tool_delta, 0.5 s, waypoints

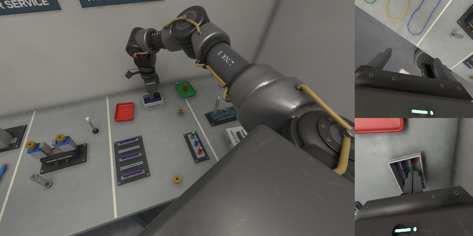R -130 550 607, 0 100 0, -32 0 95, 1. L -568 339 -4, 0 100 0, 77 0 64, 110. Base. Head -40 50. Camera 582, 0 77 64, 100 0 0

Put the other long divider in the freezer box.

R500500500500500500515 L500500500 B500500500
